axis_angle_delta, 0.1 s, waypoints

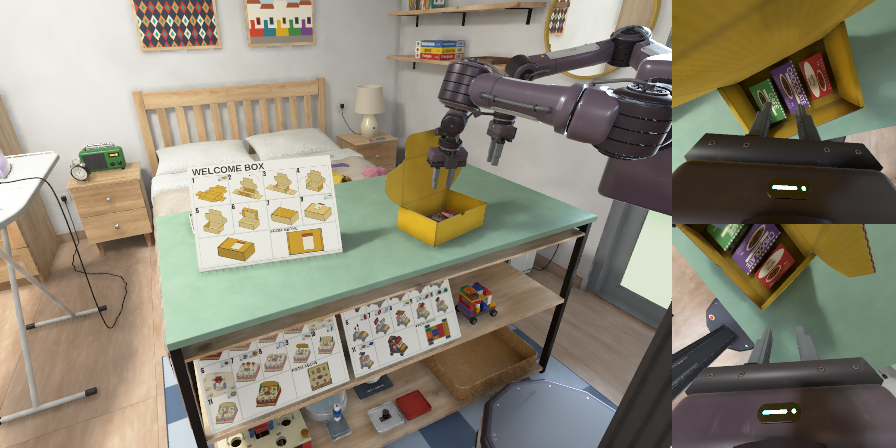R 506 -148 213, 3 11 -99, 77 -64 -5, 34. L 556 40 159, 15 -6 -99, -52 -85 -2, 34. Base. Camera -179 993 613, 72 -52 -45, -59 -80 -2

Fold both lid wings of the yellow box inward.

right position: 6.3 1.3 1.9; rotation: -0.18 0.01 0.98 21.1
left position: -0.1 6.4 3.7; rotation: 0.14 0.12 -0.98 17.6
base: 0.0 0.1 0.0
